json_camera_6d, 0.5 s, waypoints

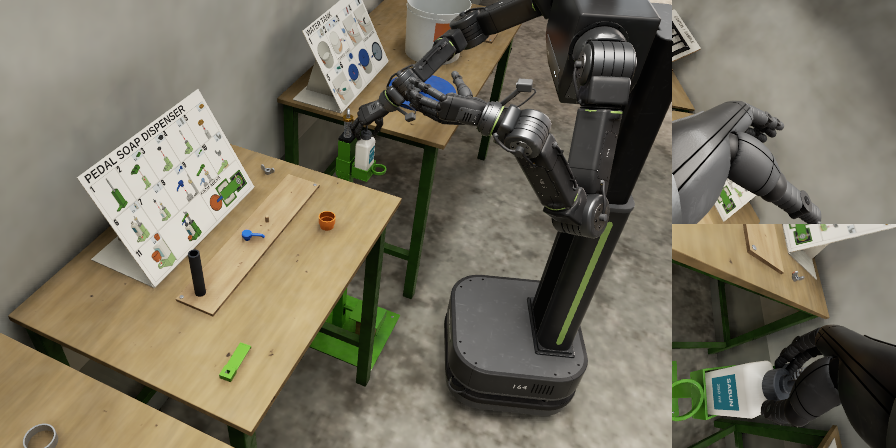R 90 -263 1833, -9 52 85, -97 15 -20, 36, tips 12 15 104, 21 64 105, 5 63 105, -8 34 49, -18 34 44. L 186 -273 1187, -45 -72 54, 88 -25 40, 81, tips 13 10 103, 18 -89 104, 3 -89 105, -11 -90 102, -24 -88 86. Base. Camera 1934, 3 -74 -67
{"right": {"position": [0.090, -0.263, 1.833], "rotation": [0.233, 0.841, -0.489, -0.968, 0.154, -0.197], "gripper": 0.036, "thumb": [0.012, 0.015, 0.104], "index": [0.021, 0.064, 0.105], "middle": [0.005, 0.063, 0.105], "ring": [-0.008, 0.034, 0.049], "little": [-0.018, 0.034, 0.044]}, "left": {"position": [0.186, -0.273, 1.187], "rotation": [0.153, -0.653, -0.742, 0.881, -0.250, 0.402], "gripper": 0.081, "thumb": [0.013, 0.010, 0.103], "index": [0.018, -0.089, 0.104], "middle": [0.003, -0.089, 0.105], "ring": [-0.011, -0.090, 0.102], "little": [-0.024, -0.088, 0.086]}, "base": [0.000, 0.000, 0.000]}

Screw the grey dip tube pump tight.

{"right": {"position": [0.091, -0.264, 1.836], "rotation": [0.884, 0.464, -0.053, -0.369, 0.624, -0.689], "gripper": 0.041, "thumb": [0.013, 0.013, 0.104], "index": [0.020, 0.066, 0.105], "middle": [0.005, 0.066, 0.105], "ring": [-0.009, 0.034, 0.054], "little": [-0.018, 0.033, 0.048]}, "left": {"position": [0.186, -0.274, 1.188], "rotation": [0.153, -0.654, -0.741, 0.881, -0.249, 0.403], "gripper": 0.081, "thumb": [0.013, 0.010, 0.103], "index": [0.018, -0.089, 0.104], "middle": [0.003, -0.089, 0.105], "ring": [-0.011, -0.090, 0.102], "little": [-0.024, -0.088, 0.086]}, "base": [0.000, 0.000, 0.000]}
